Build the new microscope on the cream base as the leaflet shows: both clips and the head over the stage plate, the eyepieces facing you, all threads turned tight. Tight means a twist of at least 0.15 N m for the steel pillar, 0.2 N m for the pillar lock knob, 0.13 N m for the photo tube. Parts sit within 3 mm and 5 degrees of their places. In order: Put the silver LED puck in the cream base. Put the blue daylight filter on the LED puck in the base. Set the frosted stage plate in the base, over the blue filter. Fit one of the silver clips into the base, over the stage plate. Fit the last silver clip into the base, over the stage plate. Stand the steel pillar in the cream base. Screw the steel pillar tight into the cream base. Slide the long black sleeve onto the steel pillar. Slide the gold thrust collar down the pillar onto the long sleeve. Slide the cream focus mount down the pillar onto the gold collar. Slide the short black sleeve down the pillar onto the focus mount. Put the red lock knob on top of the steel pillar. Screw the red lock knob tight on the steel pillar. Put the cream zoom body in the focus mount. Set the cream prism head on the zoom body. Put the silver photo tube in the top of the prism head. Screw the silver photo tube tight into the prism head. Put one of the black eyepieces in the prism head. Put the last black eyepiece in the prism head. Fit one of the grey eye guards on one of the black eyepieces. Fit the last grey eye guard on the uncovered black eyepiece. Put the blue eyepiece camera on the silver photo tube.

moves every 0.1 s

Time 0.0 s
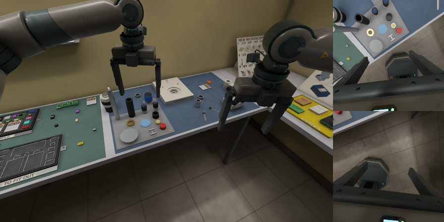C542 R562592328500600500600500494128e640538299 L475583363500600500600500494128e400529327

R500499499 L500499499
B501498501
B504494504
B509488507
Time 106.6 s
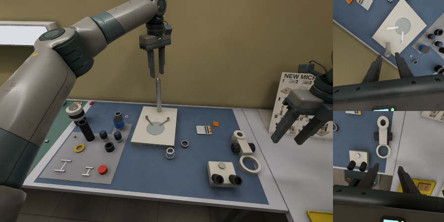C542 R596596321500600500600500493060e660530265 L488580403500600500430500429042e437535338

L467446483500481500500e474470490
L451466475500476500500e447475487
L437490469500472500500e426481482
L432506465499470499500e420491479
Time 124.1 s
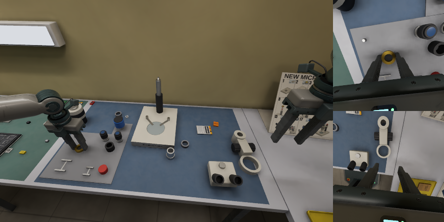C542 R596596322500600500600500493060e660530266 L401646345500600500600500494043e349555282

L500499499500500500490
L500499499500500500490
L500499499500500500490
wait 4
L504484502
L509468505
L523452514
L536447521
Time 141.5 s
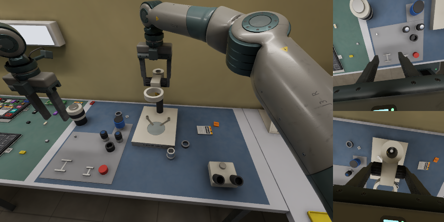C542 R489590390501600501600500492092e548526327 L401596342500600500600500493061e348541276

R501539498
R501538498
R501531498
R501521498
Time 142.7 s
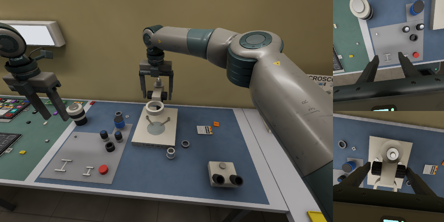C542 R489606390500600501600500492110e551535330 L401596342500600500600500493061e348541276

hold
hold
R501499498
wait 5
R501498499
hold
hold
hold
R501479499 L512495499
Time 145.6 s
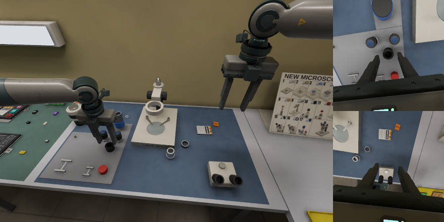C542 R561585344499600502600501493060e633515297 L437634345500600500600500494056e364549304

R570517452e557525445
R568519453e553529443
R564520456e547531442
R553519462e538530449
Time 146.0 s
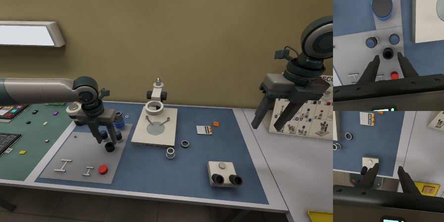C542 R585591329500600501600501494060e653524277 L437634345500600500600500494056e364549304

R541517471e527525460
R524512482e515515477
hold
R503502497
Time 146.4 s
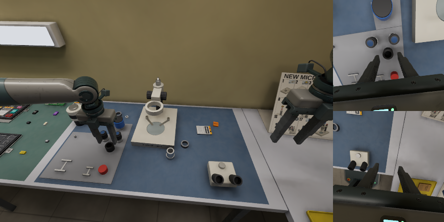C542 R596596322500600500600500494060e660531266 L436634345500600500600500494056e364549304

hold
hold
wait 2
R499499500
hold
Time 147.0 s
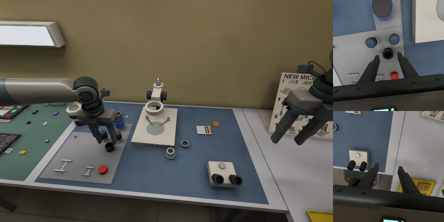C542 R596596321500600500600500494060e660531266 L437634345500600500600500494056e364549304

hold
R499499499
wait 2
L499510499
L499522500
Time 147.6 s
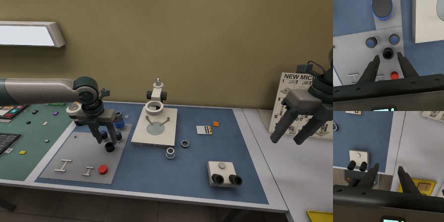C542 R596596322500600500600500493060e660531267 L436635345500600500600500494056e364549304

L499529500
L499528500
L499518499
hold
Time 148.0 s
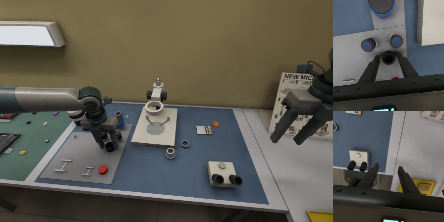C542 R596596322500600500600500494060e660531266 L436644345500600500600500494056e365554305

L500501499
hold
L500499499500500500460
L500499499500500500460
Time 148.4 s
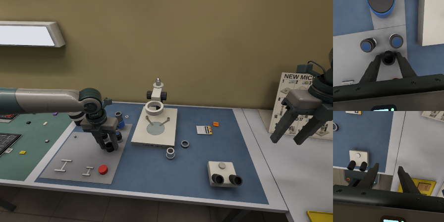C542 R596596322500600500600500494060e660531266 L436645345500600500600500494036e365554305

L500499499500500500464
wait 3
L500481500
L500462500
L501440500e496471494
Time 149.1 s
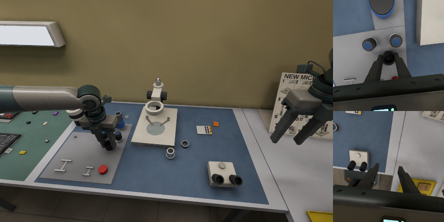C542 R596596322500600500600500493060e660531266 L436639345500600500600500494036e364552304

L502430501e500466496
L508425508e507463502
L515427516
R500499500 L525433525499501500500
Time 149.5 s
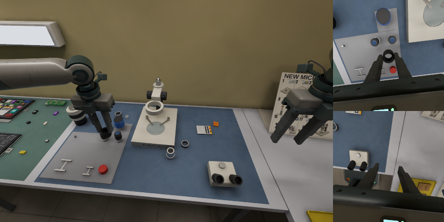C542 R596596322500600500600500494060e660531267 L439614348500600500600500494036e366540304

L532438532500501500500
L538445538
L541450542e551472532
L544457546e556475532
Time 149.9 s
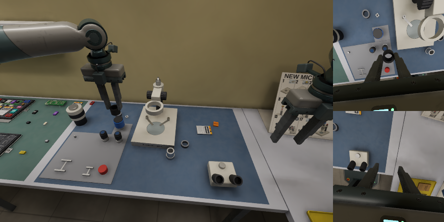C542 R596596322500600500600500494060e660531267 L450594361500600499600500493036e379530314

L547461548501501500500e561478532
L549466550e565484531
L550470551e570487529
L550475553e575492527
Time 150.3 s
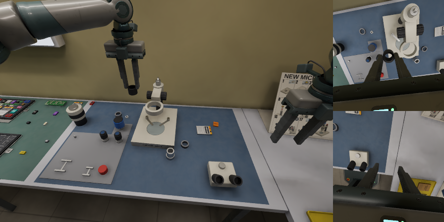C542 R595596322500600500600500493060e660531266 L467582379500600499600500492036e401523326

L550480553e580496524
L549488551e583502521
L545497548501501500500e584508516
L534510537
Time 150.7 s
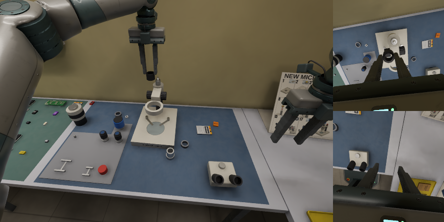C542 R595596321500600500600500493060e660531266 L484577398500600498600500492036e429522334

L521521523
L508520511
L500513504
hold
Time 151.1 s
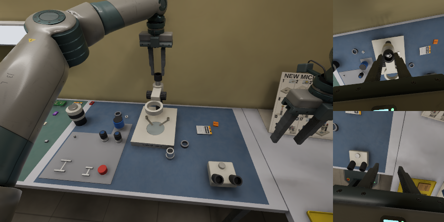C542 R595596321500600500600500493060e660531266 L490583404500600499600500491036e439526336

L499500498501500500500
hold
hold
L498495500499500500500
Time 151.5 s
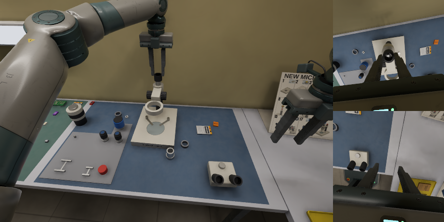C542 R595596321500600500600500494060e660531266 L490583404500600500600500491036e439526336

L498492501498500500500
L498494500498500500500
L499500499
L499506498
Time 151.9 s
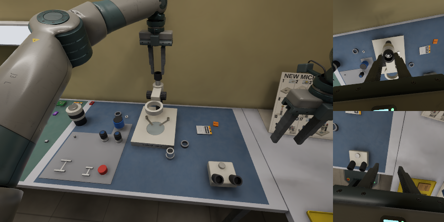C542 R595596321500600500600500493060e660531266 L489581405500600498600500491036e441526336

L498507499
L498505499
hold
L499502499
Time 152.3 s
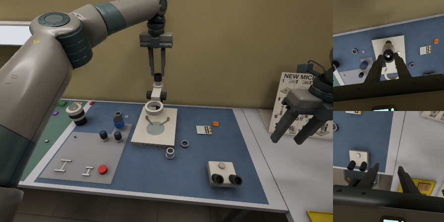C542 R595596322500600500600500494060e660531266 L489583405500600498600500491036e441527337

hold
hold
L499506499
L499512499
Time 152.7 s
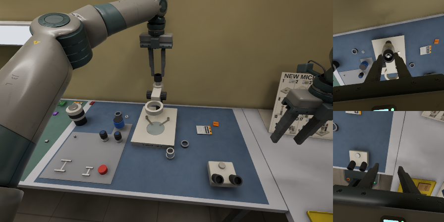C542 R595596322500600500600500494060e660531266 L489584404500600498600500491036e441528337

L499516499
L499513499
L499508499
L499504499500500499516
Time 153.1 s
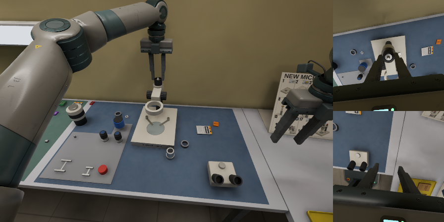C542 R595596322500600500600500494060e660531266 L489589404500600498600500491036e439530337

hold
hold
hold
hold
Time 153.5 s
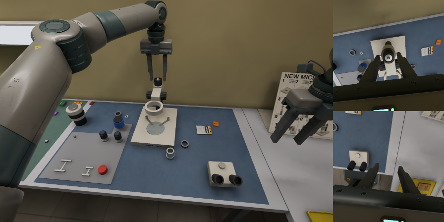C542 R595596321500600500600500493060e660531266 L489589404500600498600499491052e439531337

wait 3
L498499499
hold
L498499498
L498499498
hold
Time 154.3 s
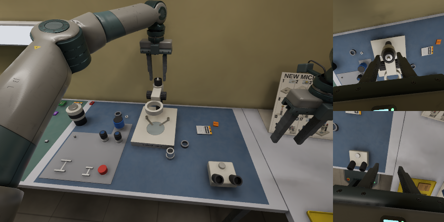C542 R595596321500600500600500493060e660531266 L489589404500600498600499491052e438531337

hold
L498485498500499500500
L496473494
L488473481500497500500e481482494
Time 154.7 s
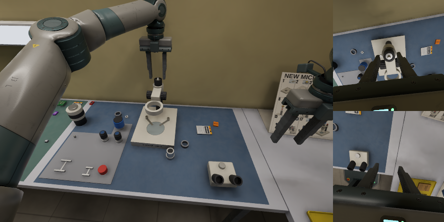C542 R595596321500600500600500494060e660531266 L489585404500600497600499492052e439529336

L477485465500496500500e454485492
L467502452500494500500e434491489
L463514445500492500500e429498486
L461524441500490500500e429504483
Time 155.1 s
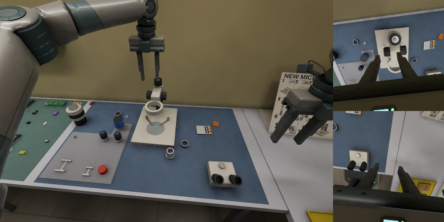C542 R595596321500600500600500494060e660531266 L480584390500600499600500498052e418524332

L461530439500489500500e432509481
L461533438499489499500e435512478
L461535438499488499500
L461537438499488499500
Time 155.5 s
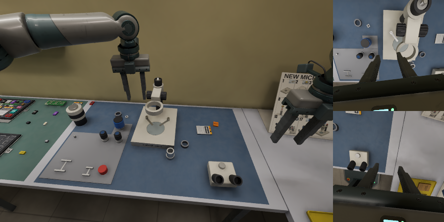C542 R595596322500600500600500494060e660531266 L468595369500600500599500512052e395527324

L461539439499487500500
L462541440499487500500
L463541441499487500500e454521472
L463543441499488500500e458520471
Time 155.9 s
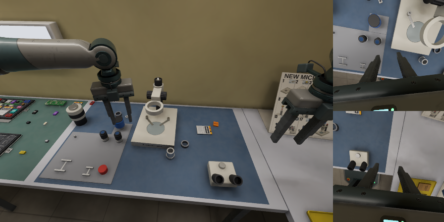C542 R596596322500600500600500494060e660531266 L455609348500600500596500527052e377534314

L464543442499489500500
L464545443500490500500
L466546445500490500500
L471545453500492500500
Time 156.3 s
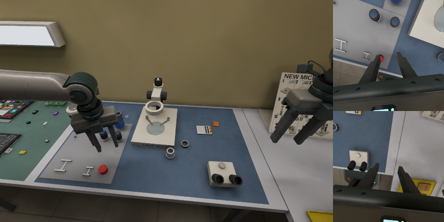C542 R596596322500600500600500494060e660531267 L443625328500600501592499539052e363542302

L478540463499494500500
L487527478
L494513489
hold
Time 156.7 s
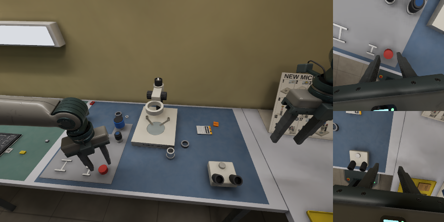C542 R596596322500600500600500494060e660531267 L438636319500600500590500544052e358550296

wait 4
L500500500
hold
hold
hold
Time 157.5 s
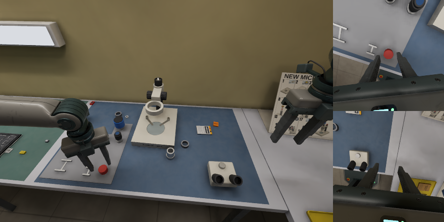C542 R596596322500600500600500494060e660531267 L437636319500600500590500544052e358550296

L500509500
L500518500e504507505
L500525500500499500500e504510506
L500523500
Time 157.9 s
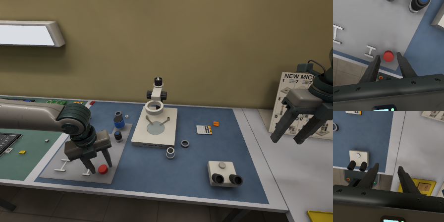C542 R596596322500600500600500493060e660531267 L438642319500600499589500545052e358551297

L500516499
hold
L500501499501500500500
hold
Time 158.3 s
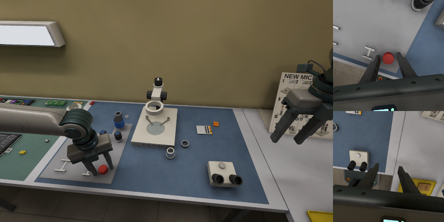C542 R596596322500600500600500494060e660531267 L438646319500600500589500545052e359554298

hold
L500499499500500500460
L500499499500500500460
L500499500500500500460
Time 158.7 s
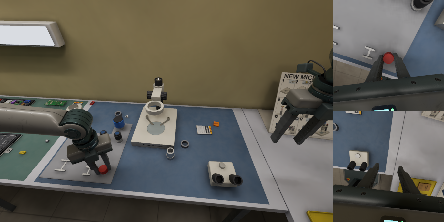C542 R596596322500600500600500494060e660531267 L438645319500600500589500545033e359554298

L500500500500500500490
L500500499500500500490
L500500499500500500490
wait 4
R485493503502500500500 L502484503500498500500
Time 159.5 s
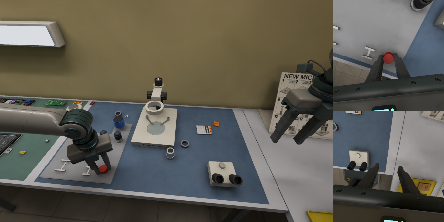C542 R595596322500600500600500493060e660531267 L438645319500600500589500545033e359554298

R469487508503500500540 L505467509500494500500
R449483514505500500540e474472537 L514451523500487500500
R436483518507500499540 L523446536500481500500
R428484522509500499540 L530445547500475500500e532465530
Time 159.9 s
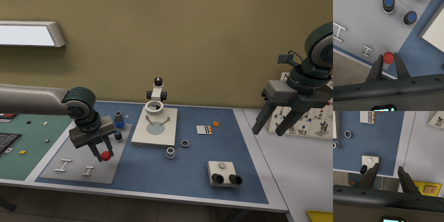C542 R578591327501600507600499493060e652523277 L443629328500600500581500559033e362547302

R426487523510500500540 L534446552500472500500
R425488524511500500537 L536447554501469500500
R425490524512501500500e441473549 L536449554501467500500
R424491525512501500500e436473546 L537451555501465500500
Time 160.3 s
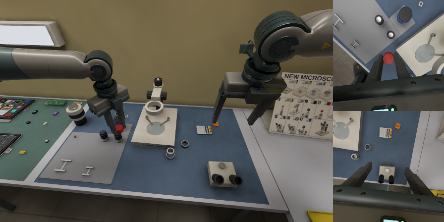C542 R551587335502598519600499492102e633512295 L455611347500600499553501585033e375535313

R424492526513500500500e432476542 L536453556501464500500
R425493527513500500500e430481540 L538454557501464500500
R426495529513500500500e427485536 L538455558501464500500
R426498530512500500500e425490533 L539456558501465500500
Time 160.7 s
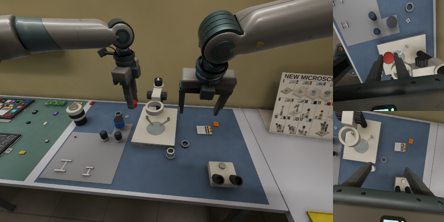C542 R525585344503594534600499492102e608504308 L468596368500600499511501599033e393526322

R427501531512500500500e424495529 L539457559501466500500
R428504533512500500500 L539459560502468500500
R431508534511500500500 L539462560502470500500
R440515535510500500500 L536470555502475500500
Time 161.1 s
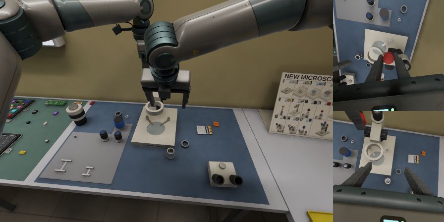C542 R500587355504589545600500492102e581503317 L481581389501600499472502596033e416519330

R450521535509500500500 L533477550502480500500
R464528535507500500500 L526489541502485501500
R479537535506500500500 L519504528502490501500e549510508
R492541533 L510513516501494501500
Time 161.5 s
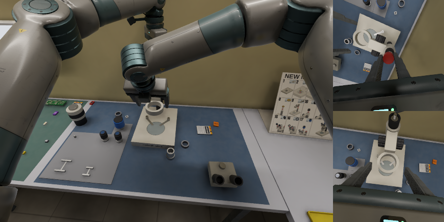C542 R487598366505586552600500491102e564510322 L489578403500600499456501590033e439521334

R500540528 L504512507
R502530520e497523509
R502517511 L500500499501500500500
hold
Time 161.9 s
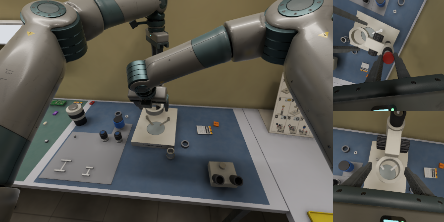C542 R487608373505585553600500491102e562518326 L490581404500600500454500589033e441522334

hold
hold
hold
hold
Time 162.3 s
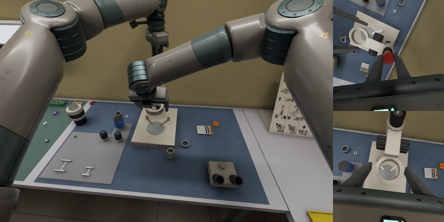C542 R487608373504585553600500491102e562519326 L490581404500600500454500589033e441522334

hold
R501499498 L501499497
hold
R501499499
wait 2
